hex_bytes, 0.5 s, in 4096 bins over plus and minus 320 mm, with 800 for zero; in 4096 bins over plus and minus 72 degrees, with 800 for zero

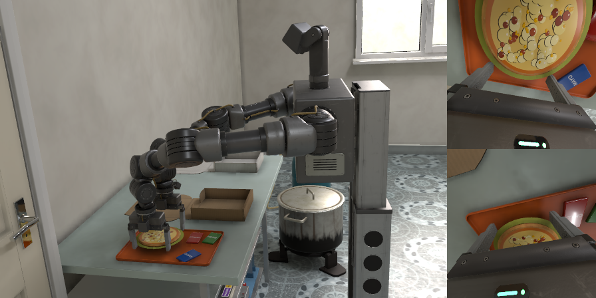R -259 767 1584, -2 100 -9, 97 0 -23, 110. L -295 765 1438, 1 100 6, 97 0 -23, 110. Base. Camera 804, -2 29 96, 100 7 0

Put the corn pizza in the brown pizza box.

9F09026D580080080000AA2A9067398058037F800F800800800
